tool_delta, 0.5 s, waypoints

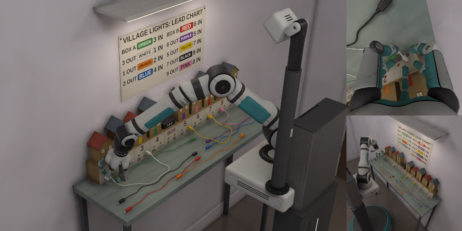R -233 1292 1733, -28 93 24, -69 -37 62, 52, tips 0 -34 146, 31 -10 146, 17 29 146, -17 29 147, -31 -10 146. Base. Camera 2229, 1 50 86, 100 -1 0

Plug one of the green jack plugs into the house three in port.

R488492498506503485516t500490500i510497500m508506500r492506500l490497500
